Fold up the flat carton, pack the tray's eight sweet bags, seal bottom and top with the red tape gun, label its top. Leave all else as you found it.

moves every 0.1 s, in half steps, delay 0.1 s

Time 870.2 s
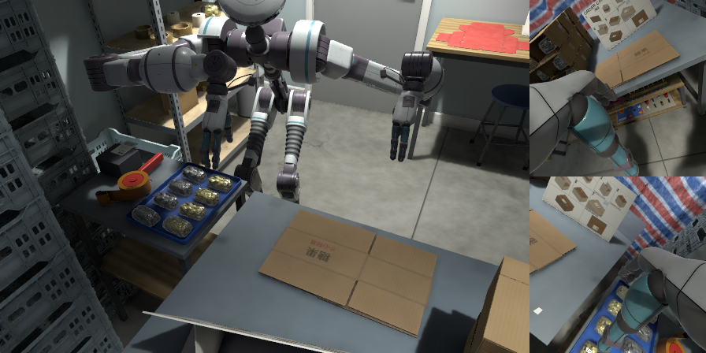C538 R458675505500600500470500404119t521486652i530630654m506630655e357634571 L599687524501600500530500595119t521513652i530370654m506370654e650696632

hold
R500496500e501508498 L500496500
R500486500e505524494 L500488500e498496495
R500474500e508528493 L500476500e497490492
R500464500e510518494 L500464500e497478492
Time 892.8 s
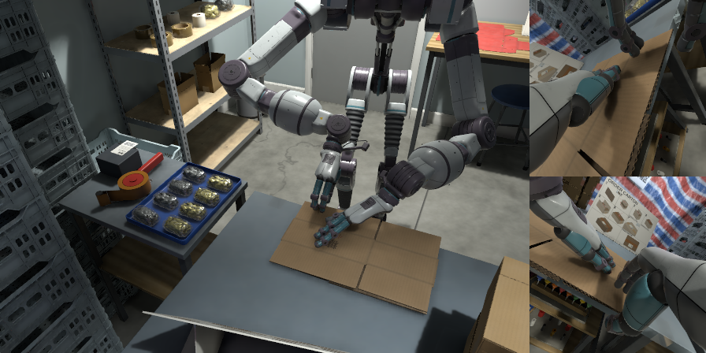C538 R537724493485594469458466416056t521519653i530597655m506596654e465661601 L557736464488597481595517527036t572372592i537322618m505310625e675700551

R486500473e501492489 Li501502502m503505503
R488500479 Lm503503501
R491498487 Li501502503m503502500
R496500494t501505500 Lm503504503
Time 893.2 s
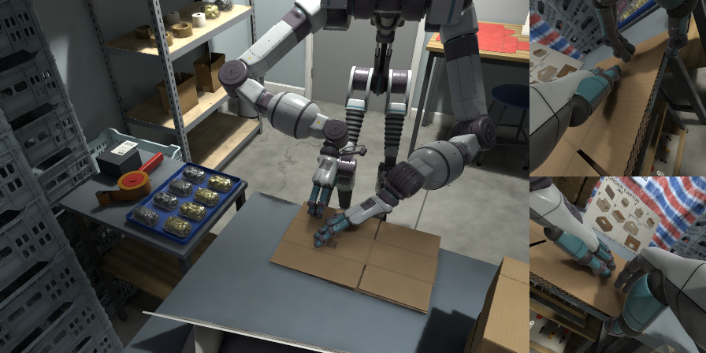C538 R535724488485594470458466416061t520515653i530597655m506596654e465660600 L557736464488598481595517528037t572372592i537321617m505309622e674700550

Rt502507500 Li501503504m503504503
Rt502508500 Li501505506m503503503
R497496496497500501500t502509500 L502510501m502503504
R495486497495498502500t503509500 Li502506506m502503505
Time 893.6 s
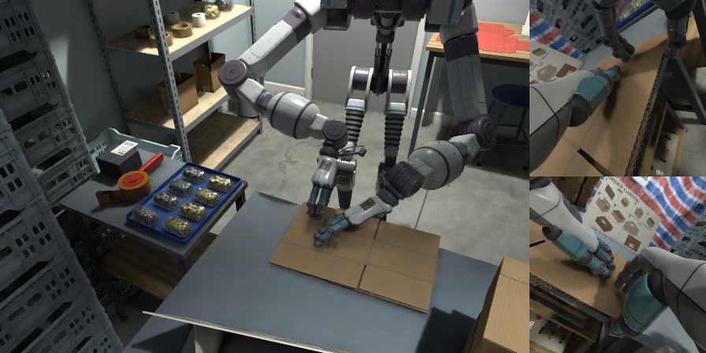C538 R535724488485594469459466416060t520515653i530597655m506596654e465660600 L557736464489598482595516528037t572372592i537320616m507309621e674700550

R492476498491498505500t503510500 Li502506507
R494470499486498506500t503510500 Li502506507m502503505
R497468496480500508500t502511500e497498505 Lm502504506
R499468497477500511500t502511500e501502503 Li502507508
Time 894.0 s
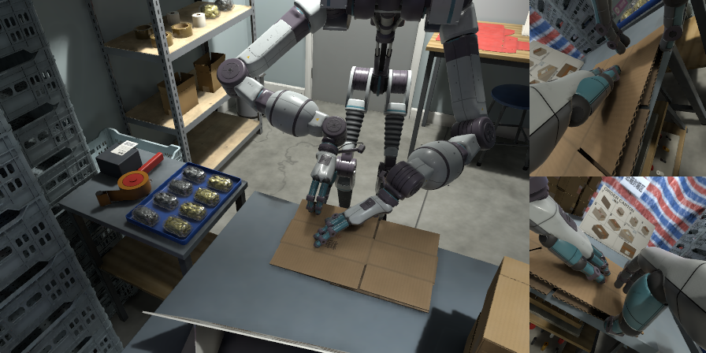C538 R534718488482590460461456419059t521516654i530597655m506596654e464659602 L557736464488598482594517528037t572372592i537321617m506309623e674700550

R500472496477500511500t502512499e503506504 Li503507508m502504506
R500484496486500506500t502512499 Li503508509m502505506
R498492495t502512499 Lm503505507
R498498495497502501500t502512499 Li503508509
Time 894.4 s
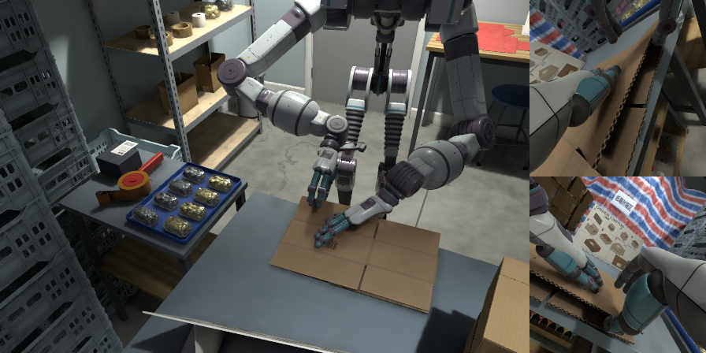C538 R534714488477584452464446423058t521518654i530597655m506596654e464660603 L557736464488598481594517529036t572372592i537321618m506309625e674700551

Rt502512499 Li503508509
R498498495t502512498 Li503509509m503504505
R496492494491498500500t502512498 Li504509509m503505505
R495478496475494501500 Lm503504504
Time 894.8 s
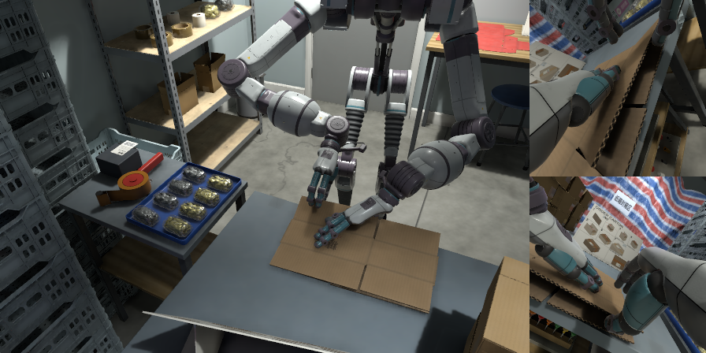C538 R534714488477583449464444425056t521520653i530597655m506596654e464660603 L556736464487597481594518529035t572372592i537322619m506310626e674700551

R493470497461490503500t502511499e487506532 Lm503505505
R490468493456486503500e484504532 Lt499499500m503503502
R487478485460484501500t500504500i500497500m500497500e488504530
R484504479464482496500t500502500i500495500m500495500e493506528 Lt501500500
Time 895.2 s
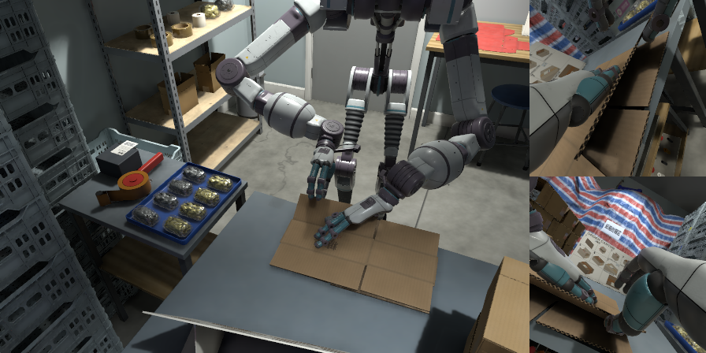C538 R532708486482565427472425440058t521518653i530596655m506595654e461661610 L556735464487598482594518529032t571371591i538325622m506312629e674700550

R486528478473482496500t500502500i500495500m500495500 Lt502501500m503501500
R491536482486490498500t501502500i500495500m500495500 Lt502501500i502504505m504501500
R495526491492496498500i500495500m500495500 Li501504505m504501499
R499512497t500502500i500495500m500495500 Lt499500500i501504505m504500498
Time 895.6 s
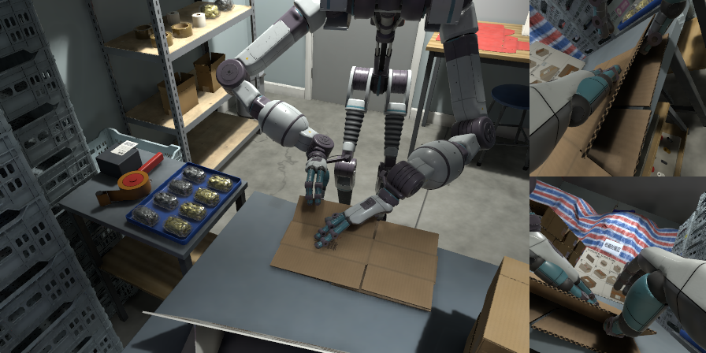C538 R531713483490556418475419448055t521514653i530589655m506589654e462664613 L557736464487597481594518529035t573372592i539323621m506310626e674700551

R502506501t500502500i500495500m500495500 L504498502i501504504m504500498
R502504501i500495500m500495500 L504452495503500490500i501506506m503501499
R502504501i500495500m500495500 L521422484501496494500m500501500
R501504503i500495500m500495500 L561432465500488500500i500499499m497501502
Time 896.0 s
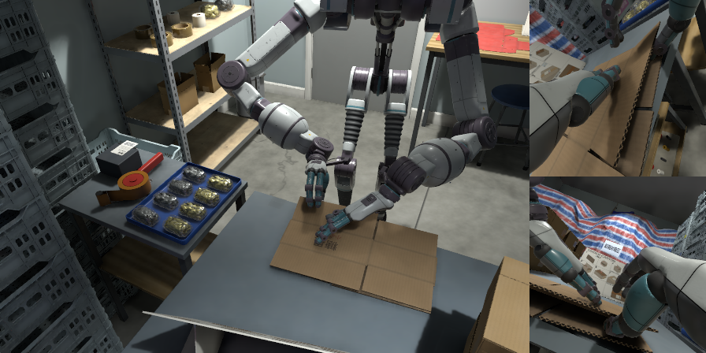C538 R531714483490555417475418448048t521515653i530584655m506583654e462665613 L558729463490598482594515529032t572372591i539327625m510311625e675699549

R504506506i500495500m500495500 L596462453500482504500i499496495m497502504
R505506504i500495500m500495500 L611474445498480508500i499495495m498501503
R503506504i500495500m500495500 L610476442498480508500m499499500e559496515
R501506503i500495500m500495500 L609476444500478509500
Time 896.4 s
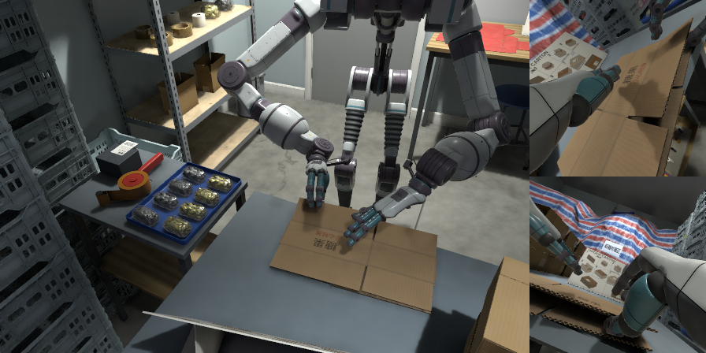C538 R532716484490555417475418448041t521516653i530577655m506576655e462666614 L581720451487597479588521543035t572372591i538323620m507312627e689695550

R500506504i500495500m500495500 L606476445498478508500
R500506504i500495500m500495500 L609474444498480508500
R503506504i500495500m500495500 L611478445498480508500
R503506504i500494500m500495500 L609476444498480508500
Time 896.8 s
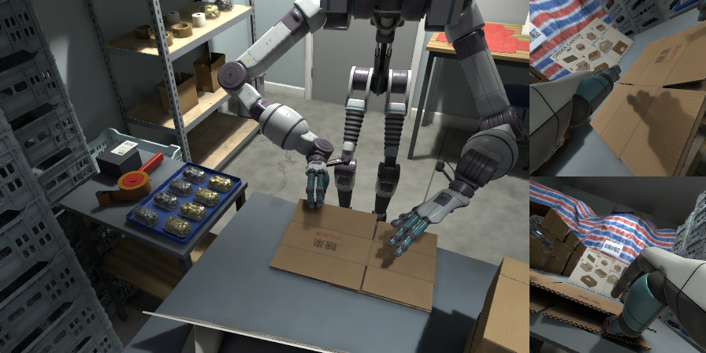C538 R532717485490555417475418448033t521517653i530571655m506570655e462666614 L604714438484596477578527556035t572372591i538323620m506311626e700693552

R501506503i500494500m500495500e500498496 L591480455499482506500
R500508504t500509500i500498499m500499499 L547490476
Rt501520498i500492497m500496498 L512500494
R499504502t502533494i499484493m500492496 L498502499
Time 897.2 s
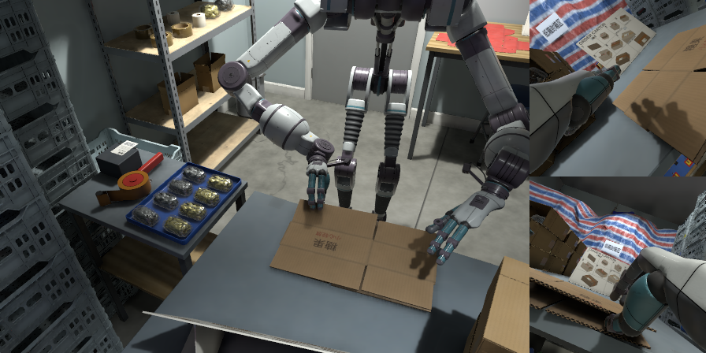C538 R532718486490555417475418448019t522526653i530565654m506566654e463666614 L616711432483595475573529562035t572372591i538323620m506311626e705691553

Rt503540488i499477489m501487494
Rt503529489
Rt503528489i499480491m501488495
hold
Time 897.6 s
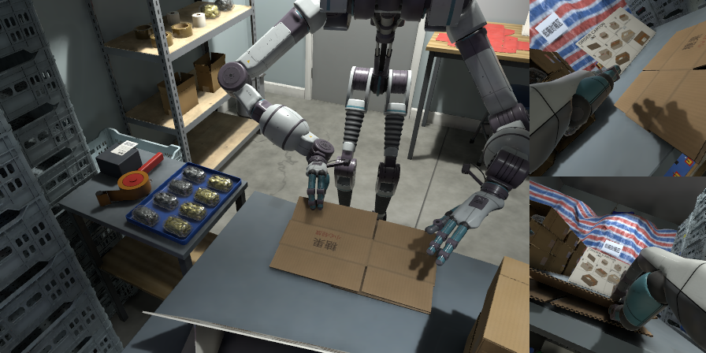C538 R532718486490555417475418448000t522540651i529557652m506561652e463666614 L616711432483595475573529562035t572372591i538323620m506311626e705691553

Rt503529489i499479490m501487495
hold
hold
hold
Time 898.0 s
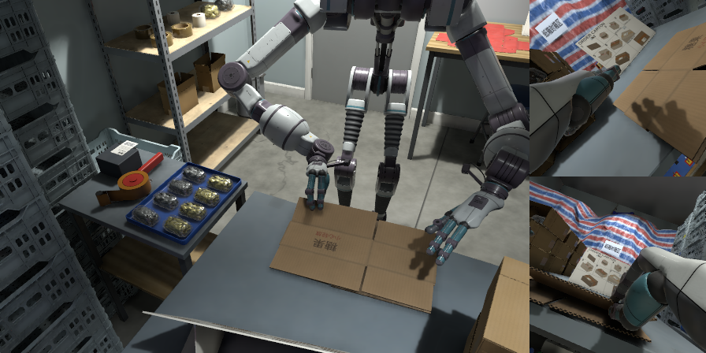C538 R532718486490555417475418449000t522538652i529555652m504558653e463666614 L616711432483595475573529562035t572372591i538323620m506311626e705691553

R492464503505498503500 L504476495526492519500
R480426506511496501500e461446517 L509452491552482539500
R468404507520498494500e450420520 L512438488562480546500
R463400509529500490500e448412524 L511448492562482546500
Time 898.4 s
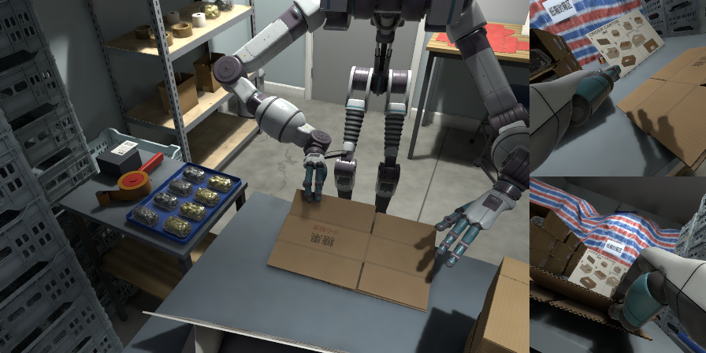C538 R528705487491561422476422442000t522538652i529556652m504557653e456657617 L617703432463593502560522577035t572372591i538323620m506311626e702688547

R458396509533502487500e450406525 L511448492562482546500
R451402510534502485500e454402527 L512452494563480544500
R442404510534504485500e459402529 L512450494563480544500
R436410514536506486500e465406532 L510452494562480546500
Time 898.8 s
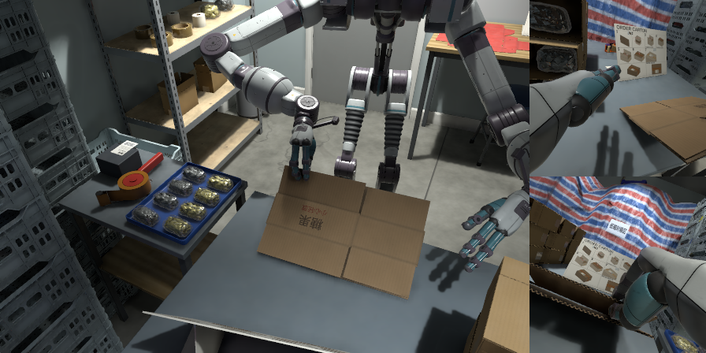C538 R517685490497579439467441426000t522539651i529556652m504557653e446636623 L618691431433566534544499590035t572372591i538323620m506311626e696686542

R428416512536508484500e471410533 L509456495562482546500
R422420509535510482500e479418530 L508456497561482545500
R417426507535512482500e483426527 L506456501561482545500
R414432508538516481500 L507460503558482541500
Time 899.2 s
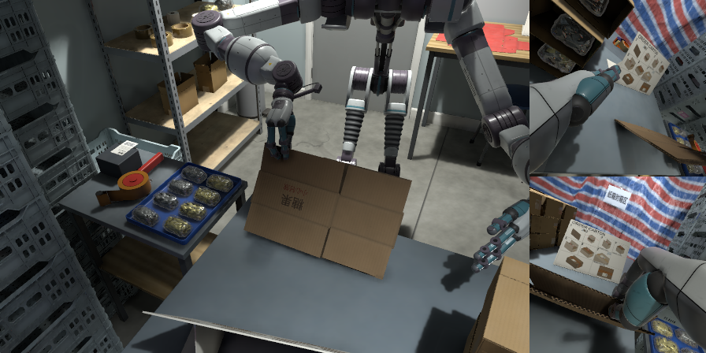C538 R501668493504592461455467417000t522539651i529556652m504557653e441618630 L619679431412520543536469588035t572372591i538323620m506311626e692687542

R415444506537520478500 L504476502536488526500
R418454505536524475500 L503490499514496509500
R416464504536526475500 L498500499504500502500
R420470504534526476500t502530488i499479488e502472486 L498500499
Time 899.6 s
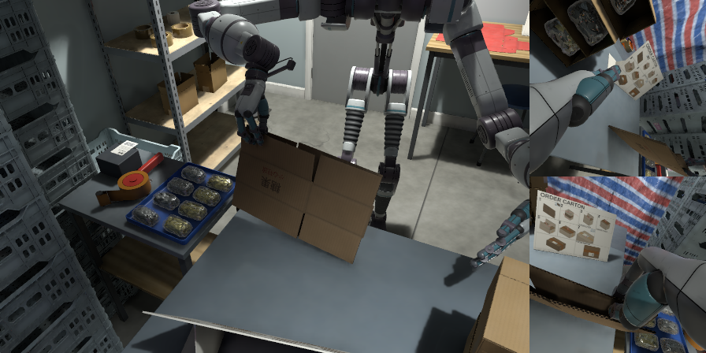C538 R482657495517597485438499422000t522539651i529556653m504557653e440610630 L619675431408502540536459584035t572372591i538323620m506311626e691690543

R452484503520516485500
R484492501 L493500501
L452508512
R501500498500500500500 L407506522
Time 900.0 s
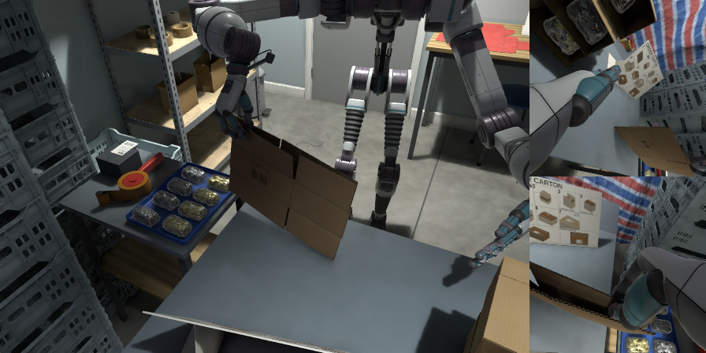C538 R477655496523597493433510426000t523539651i529557653m504556652e440608629 L615675432408502540536459584035t572372591i538323620m506311626e689690544

L381508530
L380510529
L382510528
L385508527
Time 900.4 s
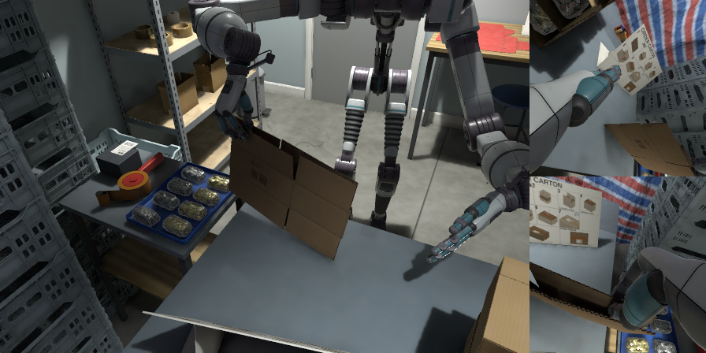C538 R476656496523597493433510426000t523539651i529557653m504556652e440608628 L589677439409502541536459584035t572372591i538323620m506311626e677695547

L384508529
Rt501529489i499478488 L384510529
L384510529
L392508526e468506498
